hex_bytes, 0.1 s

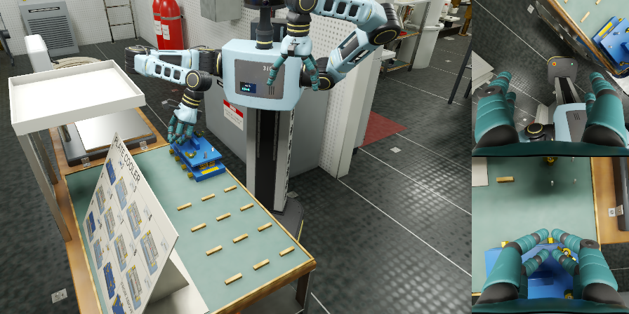R -217 602 993, -41 89 -19, -44 -1 90, 3, tips 19 -10 131, 19 9 131, -19 9 131, -19 -10 131. L 162 369 926, 0 100 0, -94 0 33, 112, tips 19 66 131, 19 -66 131, -19 -66 131, -19 66 131. Base. Camera 710, -1 56 83, 100 2 0

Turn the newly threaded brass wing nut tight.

800800800800800800F9A800800800800800800800800800800800800800800800800800800000800800800800800800800800800800800800800800800
